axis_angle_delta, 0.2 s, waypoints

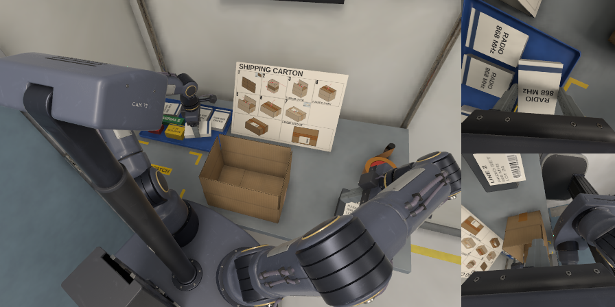R 332 -278 1151, -10 56 -82, -98 -17 0, 0. L 437 366 937, 0 0 -100, -80 -61 0, 71. Base. Camera -87 -313 1832, 43 43 -79, 60 -80 -10

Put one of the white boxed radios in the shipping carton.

right position: 0.0 -0.1 0.0
left position: -1.0 -2.9 5.9; rotation: 0.00 0.00 1.00 14.9; gripper: 6.2
base: 0.0 0.0 0.0
